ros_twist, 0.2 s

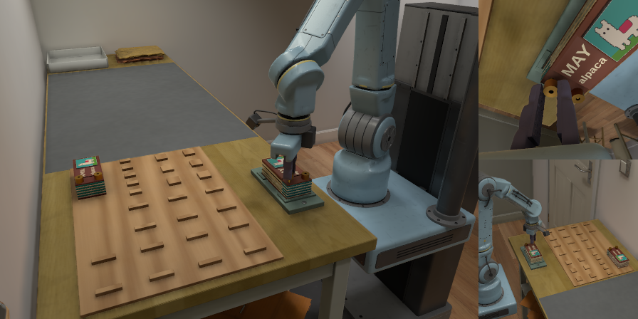R 340 113 854, 1 0 -100, -71 -71 -1, 15. Camera 714 749 1247, -34 -83 -45, -92 38 -1

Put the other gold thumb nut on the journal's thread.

twist: {linear: {x: -0.001, y: 0.000, z: -0.018}, angular: {x: 0.00, y: 0.00, z: 0.00}}
gripper: {position: 0.000}
